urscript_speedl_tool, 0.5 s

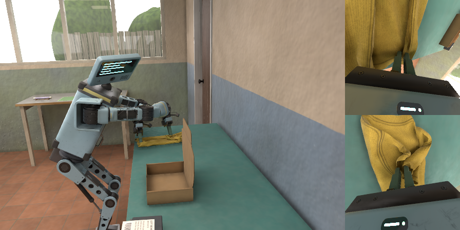R -36 658 1811, 20 88 -44, 24 -48 -84, 11. L -245 670 1712, 14 71 -69, 14 -70 -70, 8. Base. Camera 693, -1 27 96, 100 3 0

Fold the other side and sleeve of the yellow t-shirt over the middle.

speedl(in_tool([0.000, -0.001, -0.006, 0.04, 0.01, 0.01]), a=5) # right
rq_move(204) # right
speedl(in_tool([0.000, -0.002, -0.007, 0.00, 0.00, 0.00]), a=5) # left
rq_move(203) # left
set_base([0.000, 0.000, 0.000])
